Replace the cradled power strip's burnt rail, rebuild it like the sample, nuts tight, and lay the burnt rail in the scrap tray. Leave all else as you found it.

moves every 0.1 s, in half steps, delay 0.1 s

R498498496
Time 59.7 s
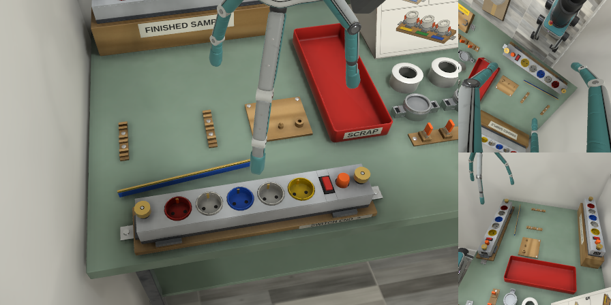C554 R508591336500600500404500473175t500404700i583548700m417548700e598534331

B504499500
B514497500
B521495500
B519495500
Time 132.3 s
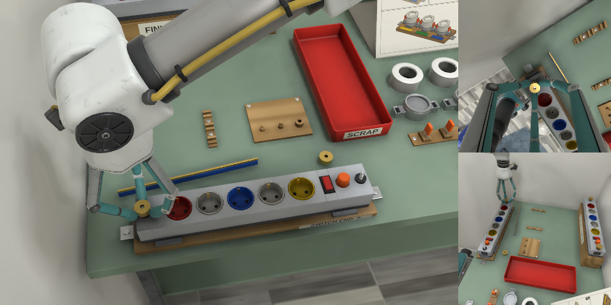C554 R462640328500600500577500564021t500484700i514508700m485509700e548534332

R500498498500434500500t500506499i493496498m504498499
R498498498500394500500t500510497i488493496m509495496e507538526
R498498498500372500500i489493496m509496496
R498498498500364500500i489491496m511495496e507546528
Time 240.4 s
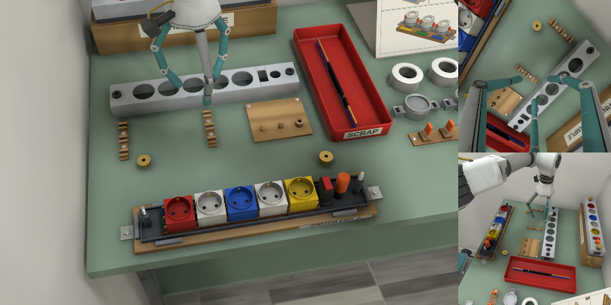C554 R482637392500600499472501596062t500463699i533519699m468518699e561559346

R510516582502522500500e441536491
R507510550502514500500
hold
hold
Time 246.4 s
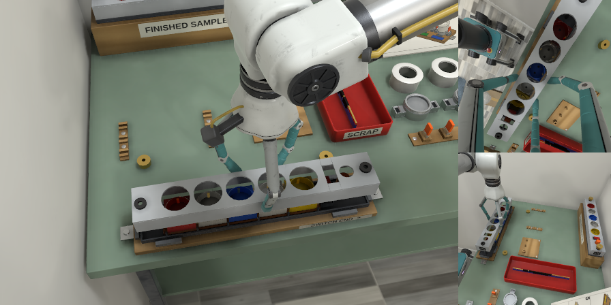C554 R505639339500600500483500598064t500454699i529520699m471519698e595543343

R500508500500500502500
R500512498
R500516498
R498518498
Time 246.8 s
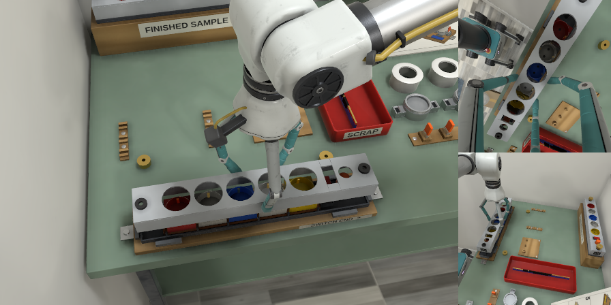C554 R506640340498600500482500598064t500454699i529520699m471519698e596545344

R498518498
R498520496
R500520496
R498520496
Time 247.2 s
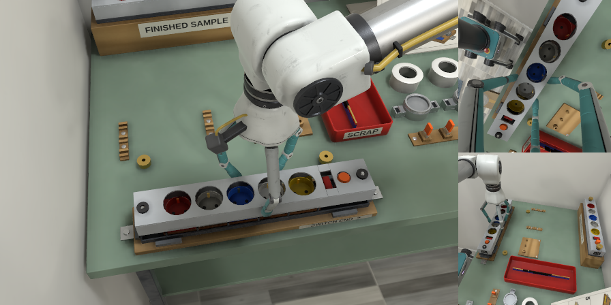C554 R506644340498600500482500598064t500454699i529519699m471519698e595547345

R498514498
hold
R500502498
hold
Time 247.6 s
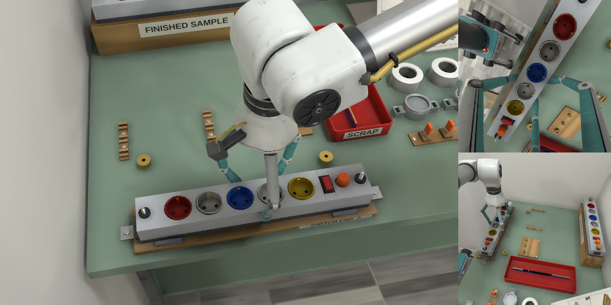C554 R505646340498600500482500598064t500454699i529519699m471519698e595548345

hold
R500500498500500498500t500509499i500494500m499495500
R498498496502500496500t500501500i500500501m500500501
Rt500499500i501500500m499500500
R498500498t500499500i502500500m498500500
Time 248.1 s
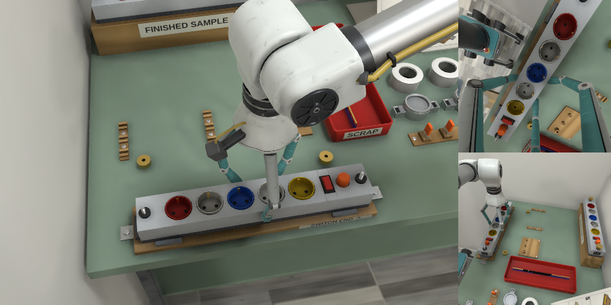C554 R506646340499600500482500598066t500453699i529521699m471520699e594548345

R498500498500500498500t500498500i503500500m497500500
R498498498t500498500i504501500m496501500
R498496498t500492500i514506500m486506500
R498492498t500492500i515506500m486506500
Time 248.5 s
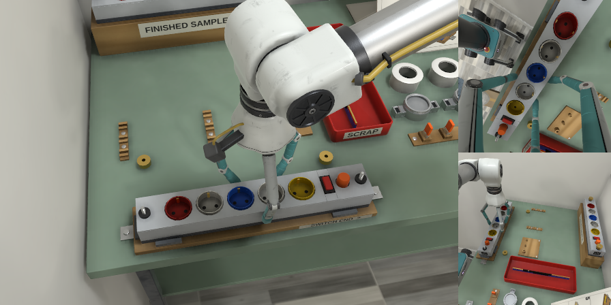C554 R506647340500600500482500598077t500448699i535523699m466522699e593548345

R500482498t500496500i511504500
R500470498t500501500e506486494
R498460498t500504500m499500500e505476490
R496456498500496500500m499500501e505476490
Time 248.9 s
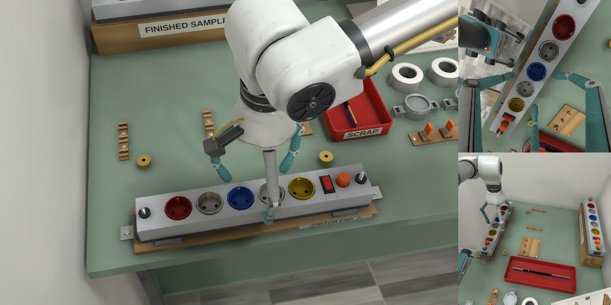C554 R506644340500600500482500598094t500445699i545526699m455526699e593547345

R484460503500474500500e494490496
R470466510500448500500t500501500
R453476517500416500500
R439484521500392500500
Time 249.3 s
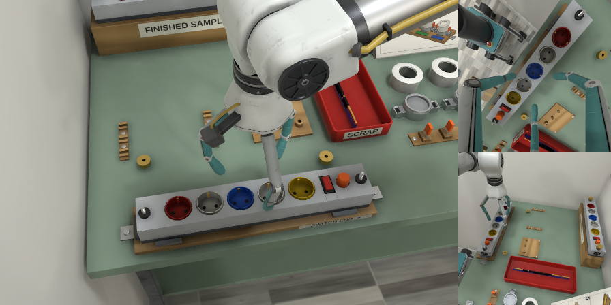C554 R503637341500600500464500593093t500447699i545526699m454527700e593544344

R431492526500378500500e443532517
R429496526500372500500e439534513
R427498526502370500500e435536511
R427500526502370500500e439542511
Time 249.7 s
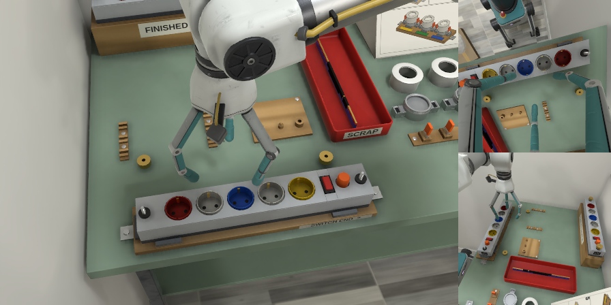C554 R490636346500600500408500539092t500447699i545526699m455527700e581550346

R427500528502370500500e436538507
R429498528500370500500e438540505
R429498528500368500500e432538502
R427498526500368500500e434534498
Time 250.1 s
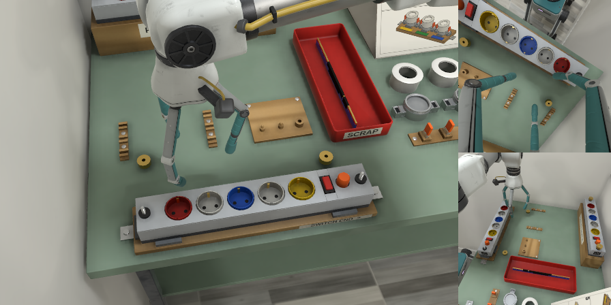C554 R479636351500600500403500474092t500447699i545526699m455527700e572555347

R427502526500368500500e432532494
R427506526502370502500e427534492
R427516526502370502500e429540490
R429526526502372502500e429546488
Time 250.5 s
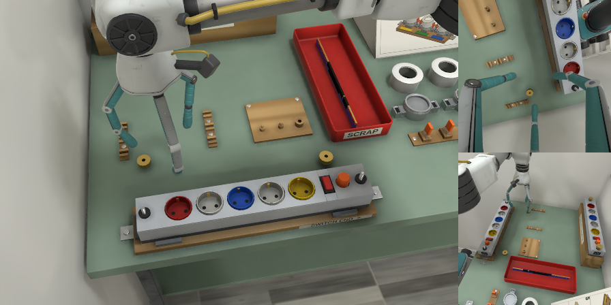C554 R466637356500600500457500410092t500447699i545526699m455527700e557562346

R439530523502386500500e433540486
R451526519500408500500
R468516510502442500500
hold
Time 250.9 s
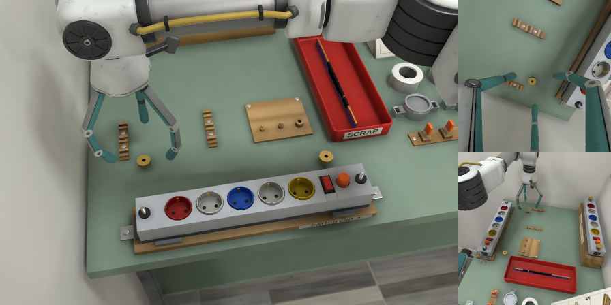C554 R457642360501600499510499400092t500447699i545526699m455527700e548567344

hold
hold
hold
R500504498t500503500i497498500m502498500
R500510498t500509500i493495500m507496500
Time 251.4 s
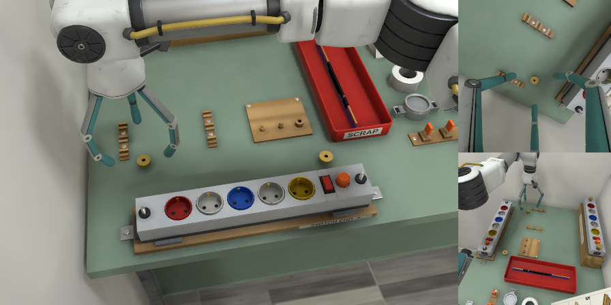C554 R456643360500600500517500401092t500447699i545526699m455527700e547568344

R500516498t500512500i489494500m510494500
R498518498t500512500i490494500m510494500
R498518498t500512500i490494500m510494500
R498518498t500512500i490494500m511494500
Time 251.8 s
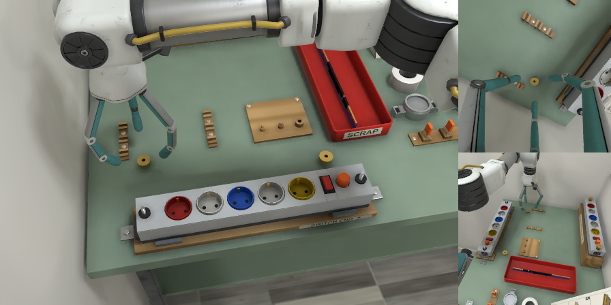C554 R456645360500600500517500401069t500460699i535520699m464521700e547569344

R500518498t500512500i490494500m511494500
R500518498t500510500i490494500m511494500
R500518498t500505500i496498500m505497500
R500518498t500503500i496498500m504498500
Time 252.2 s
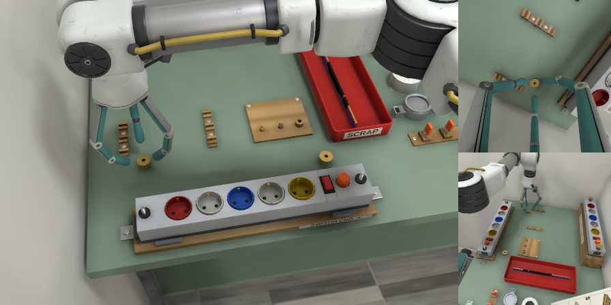C554 R456648360500600500517500401039t500475699i523513699m477513700e547571344

R500522498t500504499i496498499m505497498
R498524498t500510497i488493497m513493496
R498524498t500501500i499499500m502499500
R498522496t500496502i503502502m496502502
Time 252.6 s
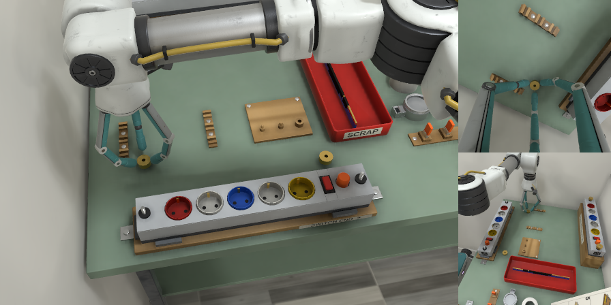C554 R456652361500600500517500401023t500482698i516509698m485509698e547574344

Rt500494502m492504503
R500508498m495503501
Rm498501500
R500498498m500501500
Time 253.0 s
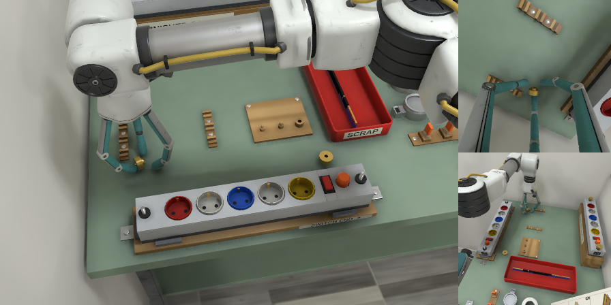C554 R456655360500600500517500401031t500478700i519511700m481511700e547576344

Rm501499500
hold
Rt500495500i505503500m496502500
R498494496t500494500i506503500m495503500
R498490496500502500500t500495500
R496484498500510500500
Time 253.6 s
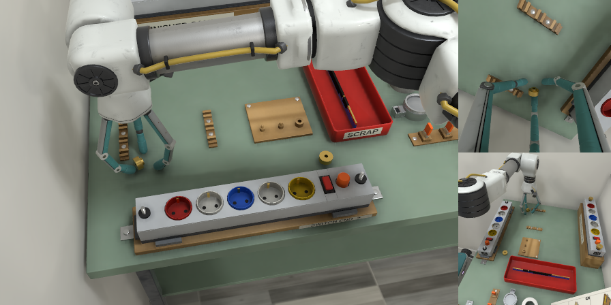C554 R456655361500600500517500401040t500474700i523513700m477513700e547576344

R498484500500516500500e496490498
R498484500500518500500e498490498
R504488502500516500500e502492500
R508492504
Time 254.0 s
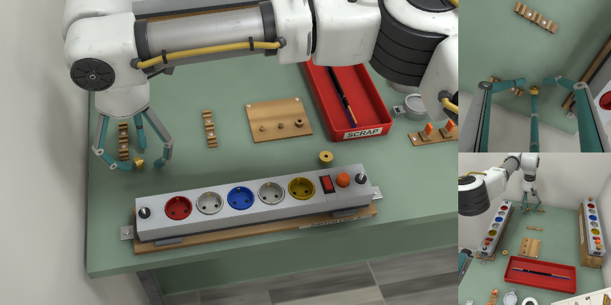C554 R456653361500600500509500400044t500472700i525514700m475514700e547573344

R512496505
R514498507
R514498507
R512498507
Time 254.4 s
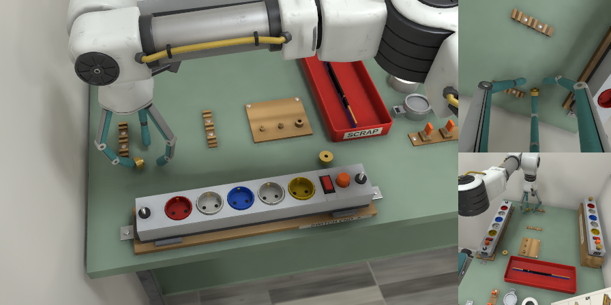C554 R458652362500600500505500400044t500472700i525514700m475514700e548573345

R512498505
R512498505
R512498505
R512498507
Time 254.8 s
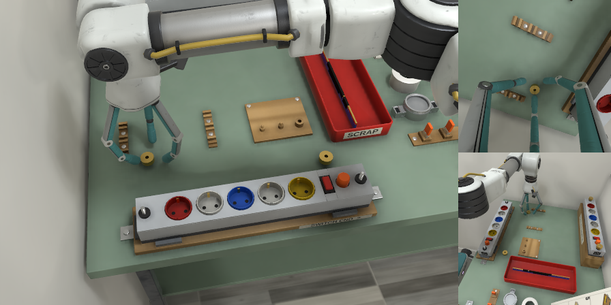C554 R460652364500600500505500400044t500472700i525514700m475514700e551573346

R512498507
R512498505
R512498505
R512498505
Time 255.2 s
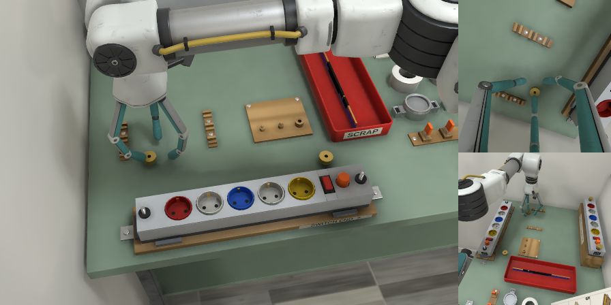C554 R462652365500600500505500400044t500472700i525514700m475514700e552573346

R510494505
R506486502
R496474496
R481464487
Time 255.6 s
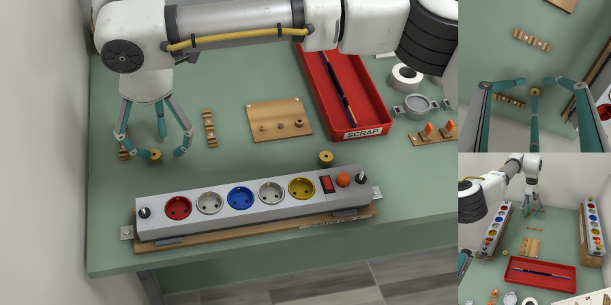C554 R464651366500600500505500400044t500472700i525514700m475514700e554573347

R471464480e471478488
R465472476
R471484478
hold
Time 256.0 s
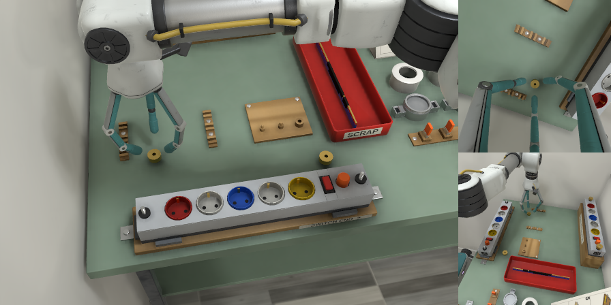C554 R460646363500600500505500400044t500472700i525514700m475514700e549569345

hold
R498496496
hold
hold
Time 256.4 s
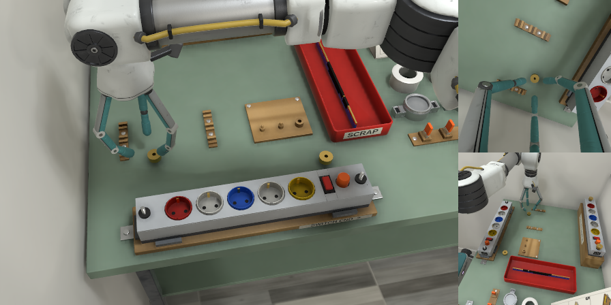C554 R458646362500600500505500400044t500472700i525514700m475514700e549569345

R506506504t500503500i497498500m503498500
R514514507t500504499i495497499m505497499
R514524507t500510497i487493496m513493496
R508530502t500501499i498499499m502499499
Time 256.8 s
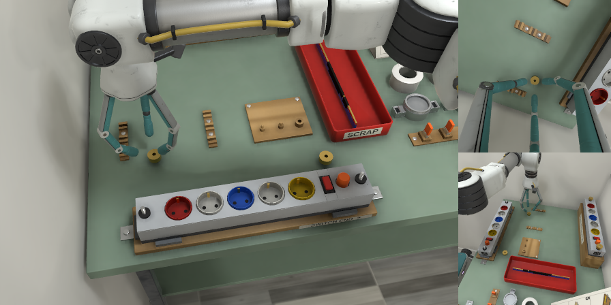C554 R460647363500600500505500400036t500475699i521512699m479512699e550570345

R502532500t500507499i491495498m508495498
R498528498t500497502i505503502m495503502
R498522498
R500518498i507504502
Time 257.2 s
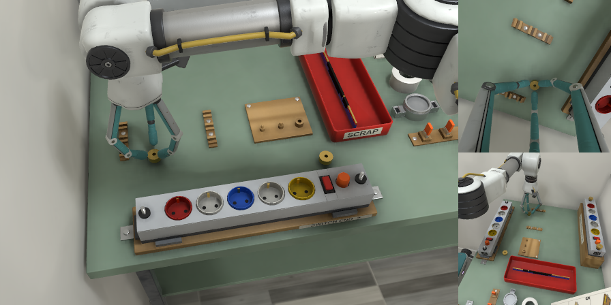C554 R460652364500600500505500400026t500479699i516509698m483509698e551573346

R500516498
R500512498t500499500
hold
hold
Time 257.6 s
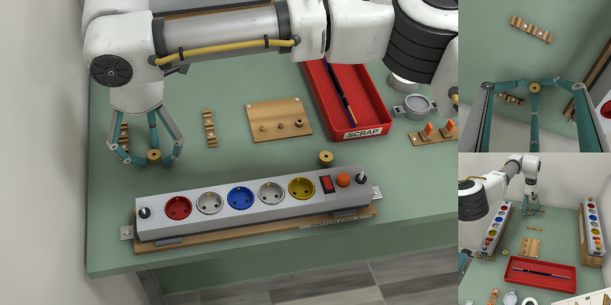C554 R460655364500600500505500400035t500476699i521512700m480512699e551575346

hold
Rt500503500i497499500m502499500
R500498498500498500500t500508500i492496500m506496500
Rt500512500i490494500m510494500
R500498498500500500500t500502499i497498499m503498499
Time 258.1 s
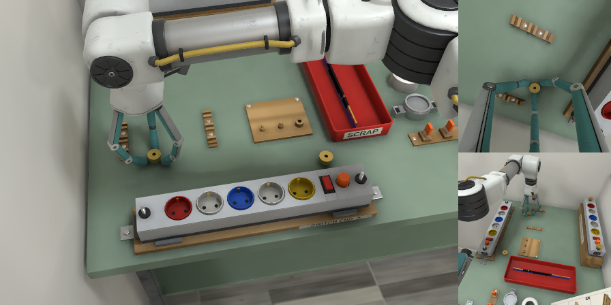C554 R460655364500600500506500400024t500482699i516509700m484509699e551575346

Rt500506498i492495497m508496498
R498498496500500500500t500510496i486492494m513493495
R498490496t500512496i485492494m515492494
R498480494500496500500m515491494
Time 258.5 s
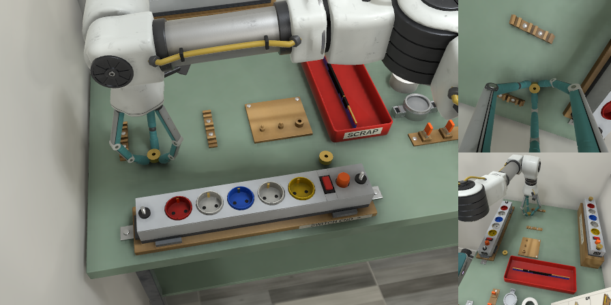C554 R460655363500600500506500400018t500485698i513507699m486508699e551575346

R499462480500478500500
R502446460500450500500i485492494e506468500
R502424432500418500500m516490494
R503408414500394500500t500511497i484492494
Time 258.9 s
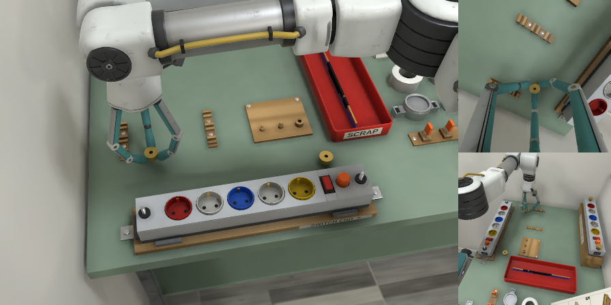C554 R461649360500600500523500403018t500485698i513507699m486508699e551573346

R503408402500378500500m517490493e508460498
R505422400500372500500e504470498
R505446400500370498500e500480496
R505464402500374498500e494492496
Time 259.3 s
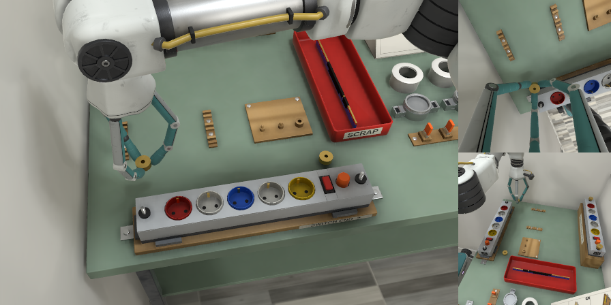C554 R461635344500600500581501441018t500485698i513508699m486508699e553565346

R503478414500388498500e490500497
R502486430498410500500e492504498
R502492456498444500500e496506500
R499494476498472500500
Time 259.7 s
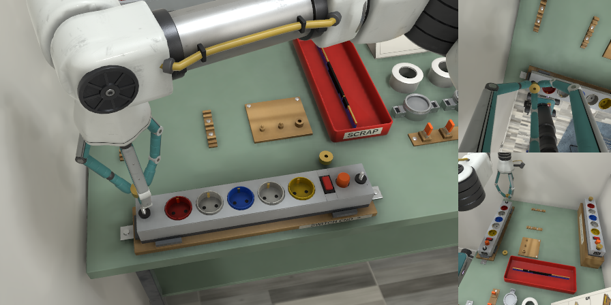C554 R462631330500600500600500499018t500485698i513508699m486508699e553564345

hold
R498498496
hold
hold
R500522498
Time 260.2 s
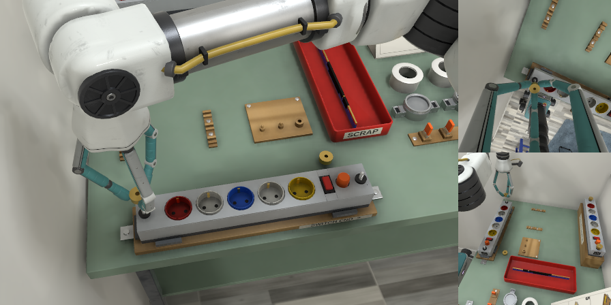C554 R462631328500600500600500507018t500485698i513508699m486508699e552564345

R500542500
R500546500
R498532500
R498516496
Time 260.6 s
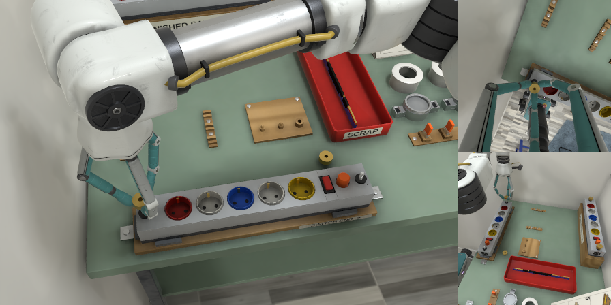C554 R462636329500600500600500507018t500485698i513508699m486508699e552567346

R498506496502500500500
hold
hold
hold
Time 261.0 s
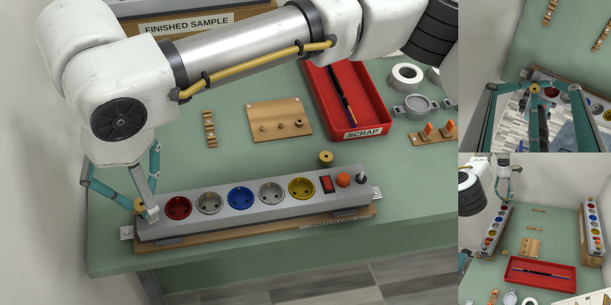C554 R462638329500600500600500507018t500485698i513508699m486508699e552569346

R498502498
R498506498i484493494
R498510498
R498508498500508500500
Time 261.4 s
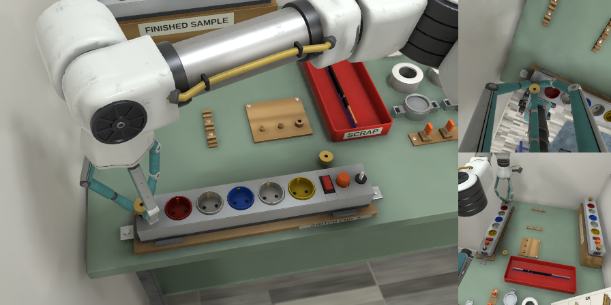C554 R462639329500600500600500507018t500485698i512508699m486508699e552569346

R500504496500544500500e502496500
R500502496500588500500
R500500498500620500500
R498500498500632500500e500486498
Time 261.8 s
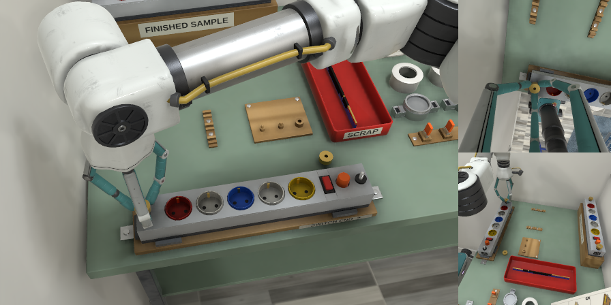C554 R462640329500600500594500467018t500485699i513507699m486508699e552568346

R498500498500636500500
R498500496500638500500
R498500496500638500500e498482496
R498500496500638500500t500510497i482494494m516488493
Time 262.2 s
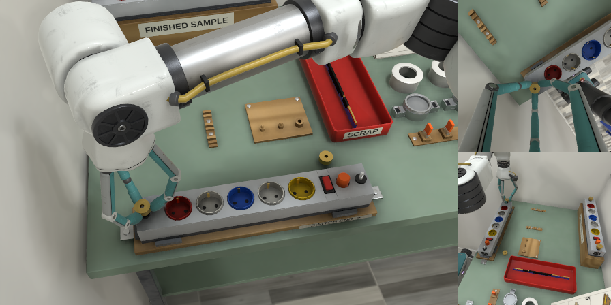C554 R462640329500600500551500414018t500486698i513507699m487508699e552566345

R498500496500638500500
R498500496500638500500e500480496
R498500498500638500500
R498500498500638500500
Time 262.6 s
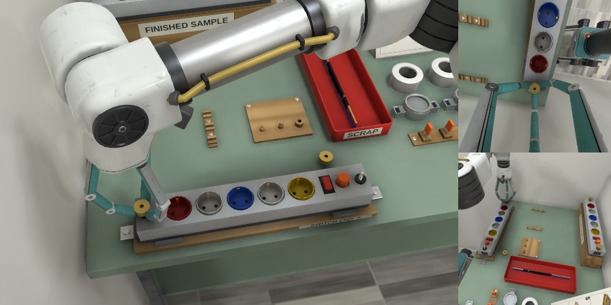C554 R462640329500600500464500407018t500485699i513508699m486508699e552561344

R498500498500638500500e498478494
R498500498500638500500
R498498498500638500500e500470492
R498500498500638500500
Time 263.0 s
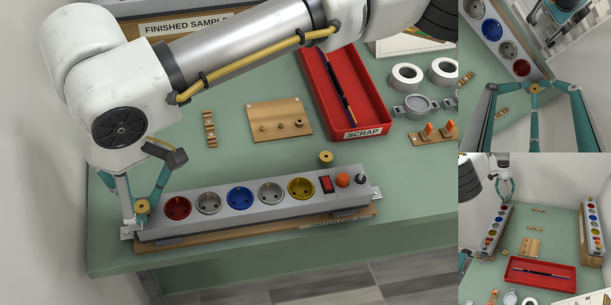C554 R462640328500600500412500453018t500485699i513508699m486508699e552558344

R498500500500638500500
R498500500500638500500e495474490
R500500500500638500500
R500500500500638500500
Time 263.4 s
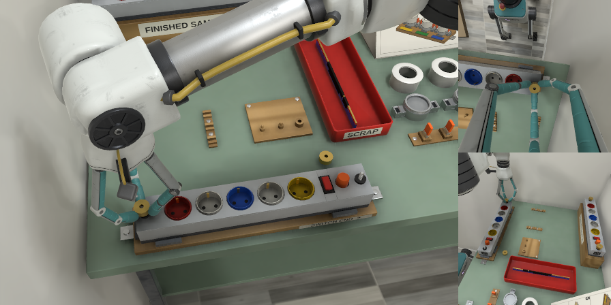C554 R462640328500600500405500531018t500485699i513508699m486507699e552554342

R500500500500638500500e495464486
R500500500500638500500
R500500498500638500500
R500500498500638500500e495464482
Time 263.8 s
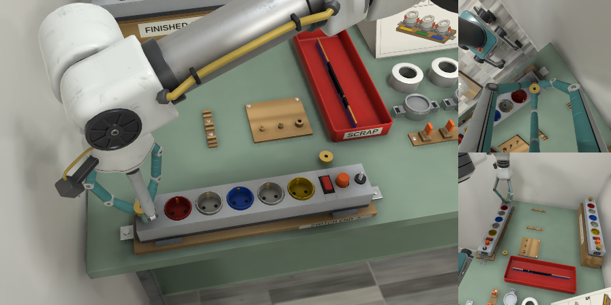C554 R462640328500600500457500590018t500485699i513508699m486507699e551547340

R500500498500638500500
R502500498500638500500e489460477
R502500498500638500500
R502500498500630500500e487460473
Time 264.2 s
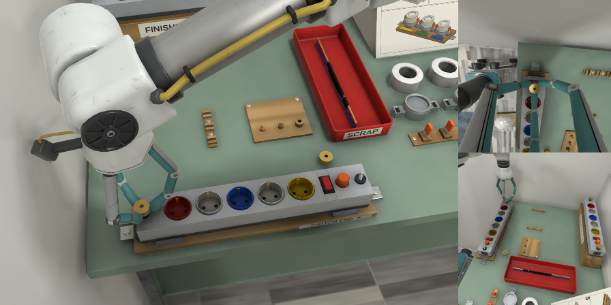C554 R462640329500600500536500593018t500485699i513508699m486507699e550541336

R500500498500592500500
R500500496500550500500
hold
hold
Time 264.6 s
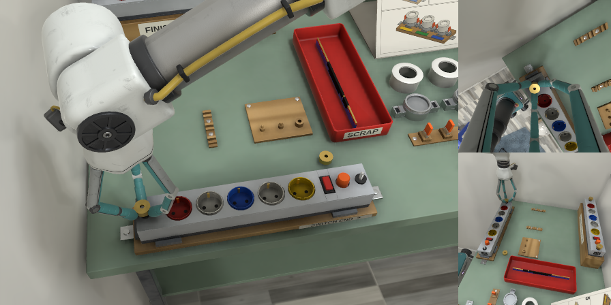C554 R462640329500600500576500565018t500485699i513508699m486507699e548535333

hold
hold
R500500498500498498500t500505499i491497498m509495497
Rt500501500i500500501m500500501
Rt500499500i501501500m499500500
